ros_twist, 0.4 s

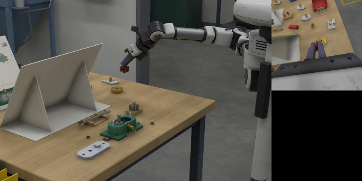R 862 95 152, 69 16 -71, 22 -98 -1, 11. Base. Camera -591 1314 683, 71 -62 -33, -66 -75 0

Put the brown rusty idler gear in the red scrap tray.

twist: {linear: {x: 0.217, y: 0.026, z: 0.002}, angular: {x: 0.01, y: -0.03, z: 0.00}}
gripper: {position: 0.000}
cmd_vel: {linear: {x: 0.000, y: 0.000}, angular: {z: 0.000}}
